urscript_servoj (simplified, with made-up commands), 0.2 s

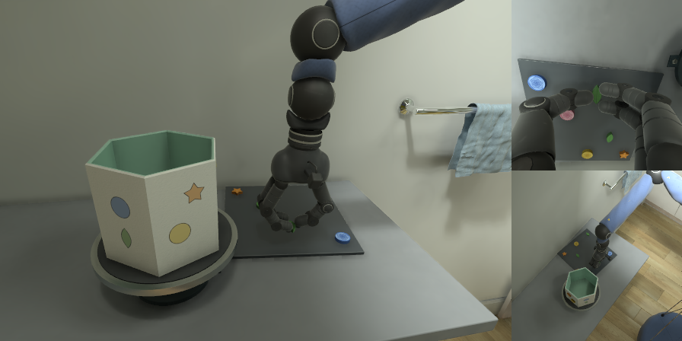R joints 89 39 -116 101 -61 -7 87, 734 -216 50, 3 4 -100, 43 90 5, 7, tips 0 -17 158, 15 13 160, -15 14 160. Torso joints 821. Camera 346 129 408, 76 -50 -42, -54 -84 2
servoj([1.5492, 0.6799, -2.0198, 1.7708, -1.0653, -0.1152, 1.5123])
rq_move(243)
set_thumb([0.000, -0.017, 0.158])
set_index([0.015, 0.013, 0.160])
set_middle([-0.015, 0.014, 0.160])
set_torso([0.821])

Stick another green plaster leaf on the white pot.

servoj([1.5618, 0.8109, -2.0188, 1.8654, -0.8647, -0.1101, 1.3134])
rq_move(255)
set_thumb([0.000, -0.013, 0.156])
set_index([0.015, 0.010, 0.159])
set_middle([-0.015, 0.010, 0.158])
